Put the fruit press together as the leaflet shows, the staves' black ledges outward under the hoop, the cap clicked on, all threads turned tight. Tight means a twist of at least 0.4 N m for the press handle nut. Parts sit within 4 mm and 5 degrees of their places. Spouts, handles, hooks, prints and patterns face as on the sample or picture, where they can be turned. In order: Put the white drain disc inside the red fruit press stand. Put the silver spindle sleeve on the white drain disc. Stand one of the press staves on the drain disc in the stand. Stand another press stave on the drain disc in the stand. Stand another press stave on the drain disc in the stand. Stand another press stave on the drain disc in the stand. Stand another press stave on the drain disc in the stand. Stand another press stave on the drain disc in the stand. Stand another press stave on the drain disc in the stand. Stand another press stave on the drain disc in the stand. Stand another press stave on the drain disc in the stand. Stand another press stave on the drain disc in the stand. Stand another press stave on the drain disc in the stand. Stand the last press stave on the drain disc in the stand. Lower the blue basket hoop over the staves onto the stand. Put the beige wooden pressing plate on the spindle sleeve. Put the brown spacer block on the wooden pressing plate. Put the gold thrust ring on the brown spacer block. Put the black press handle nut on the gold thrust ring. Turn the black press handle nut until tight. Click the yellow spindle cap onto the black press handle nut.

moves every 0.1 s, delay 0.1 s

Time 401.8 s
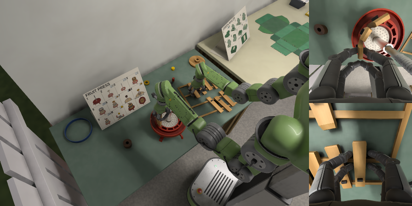C556 R576811483500600500409500458033t518475647i518524647m482525646r482475647e625737424 L510763404498600500581501559006t518511646i518488647m482495645r482505645e562712346

Rt500505500i500494500m500495500r500505500 L501510499i500499500m500499500r500501500
Rt500501500i500499500m500495500r500501500 L500506499t500501500i500499500m500499500r500501500
Rt500503499i500495499m500496499r500505499 Lt500502500i500498500m500498500r500502500
Rt500509497i500487495m500488496r500513495 L501500499t500506500i500495500m500493500r500507500
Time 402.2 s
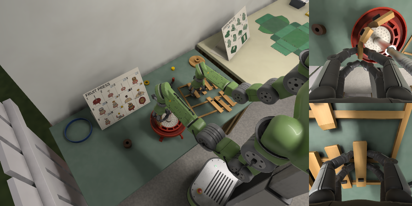C556 R576811483500600500409500458028t518478647i518522647m482521647r482478647e625737424 L510767404499600500581501559011t519513646i518486647m482492646r482507646e562713346

Rt500514495i500480492m500482493r500521492 L501493499t500509500i500492500m500488501r500512501
R500499500t500514495i500480492m500481493r500521492 L500485498499500501500t500506500i500494500r500511501
R500491499m500481493 L496477492499501504500m500493501
R500482498500498500500 L490474485499502508500r500504500
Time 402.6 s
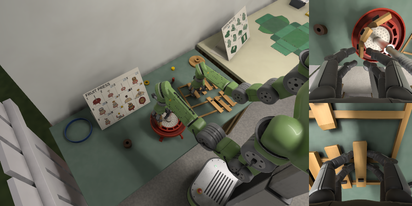C556 R576810483500600500409500458025t518479646i518520646m482520646r482480646e625737424 L510762403497600499581503558026t519521646i518479647m482482646r482518647e563711346

R497474492499487500500 L482486473499503515500m500498500
R494470486498473500500 L479502465499506521500
R490476479497460500500 L495515472499516523500
R488483475496452500500 L517521486499526522500
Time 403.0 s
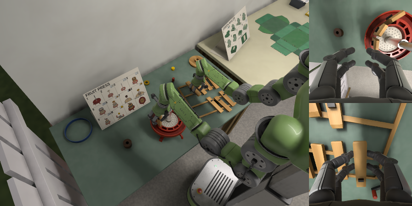C556 R574798477500600497431498428025t518479646i518520646m482520646r482480646e625737421 L502759391469595501584527548026t519521646i518479647m482479647r482521646e572720335

R487486473495448501500 L536524500498532519500
R487487473495447501500 L546523509498534516500
R487488474495448502500 L550520512499533516500e534520457
R487487474494448503500 L551516510501532516500e530516453
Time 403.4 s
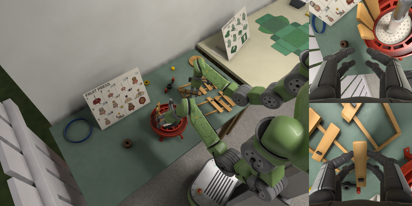C556 R568792466503600492502492400025t518479646i518520646m482520646r482480646e622735418 L520767394450584520586550505026t519521646i518479647m482479647r482521647e589732316

R487487473494447504500 L550511507503531517500
R487487473494448505500 L549507505505528518500
R487487473493448506500 L548503503507526519500
R487487473493448507500 L546500502508525519500
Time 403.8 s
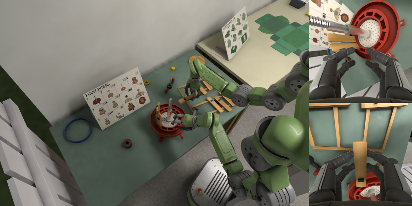C556 R562786454505599485572486432025t518479646i518520646m482520646r482480646e620732416 L541769397443567548564572475026t519521646i518479647m482479647r482521647e596734293

R487487473493448508500 L545499501508522521500
R487487474492449508500 L545499501508520522500e477501463
R487487475492450508500 L542499502508518522500
R488489476493453509500 L536500504508515521500
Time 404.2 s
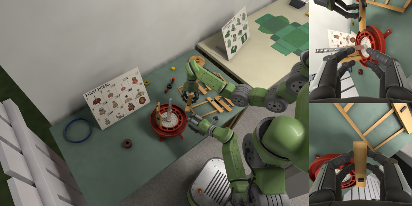C556 R557780444507598480599492494025t518479646i518520646m482520646r482480646e616727414 L558767398444545569533589469026t519521646i518479647m482479647r482521647e587734277

R491490480494461508500 L524502511507510516500
R493492484494469507500 L511505516505506511500
R495495489496477505500 L501505516502503506500
R498497493497485503500 L496504512
